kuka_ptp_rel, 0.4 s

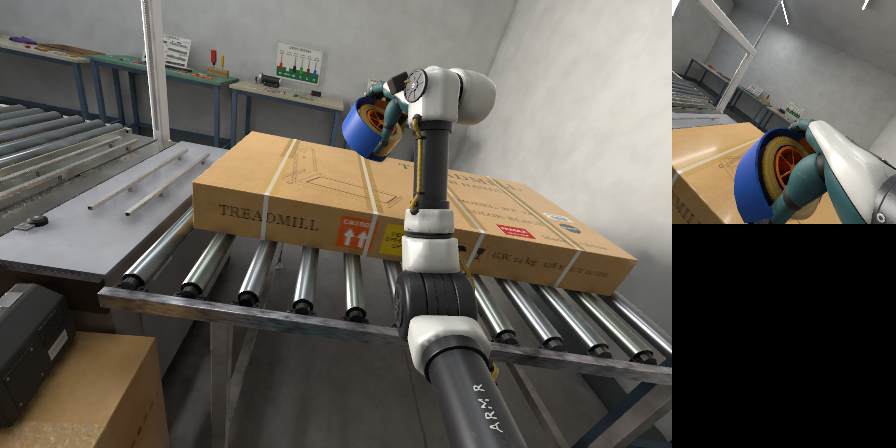R joints 91 44 77 29 -79 5, 652 -581 275, 60 -10 -80, 74 -31 59, 96, tips 18 -19 119, 22 114 118, 5 117 118, -12 122 112, -28 112 97. Torso joints 130. Base. Head -42 16. Camera 208 -67 383, 60 -64 -47, -64 -74 19

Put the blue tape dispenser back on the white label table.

PTP_REL {A1 0.00, A2 -0.01, A3 0.07, A4 -0.02, A5 -0.05, A6 0.02}
SET_base({forward 47.8, left -49.1, turn_left -10.94})
